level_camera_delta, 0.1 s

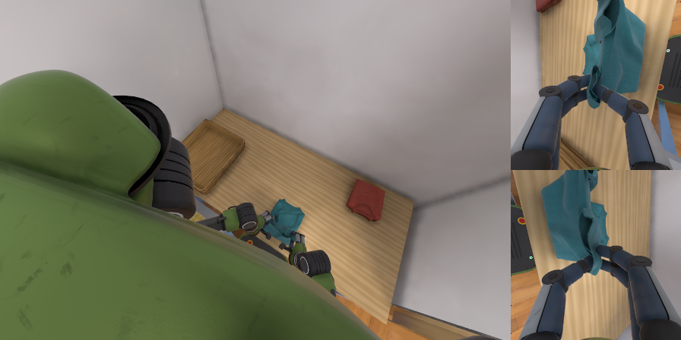R 175 842 85, 7 75 66, 43 -61 66, 0, tips 0 -4 142, 12 8 145, -12 9 144. L 65 842 159, 57 76 31, -44 61 -66, 0, tips 0 2 141, 12 -11 146, -12 -14 144. Base. Camera 1021, 0 89 46, 100 0 0

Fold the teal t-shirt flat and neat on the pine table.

R498500497501499500501t500514493i500485493m500490495 L498500497501500499500t500487493i500518492m500511496 B500500500
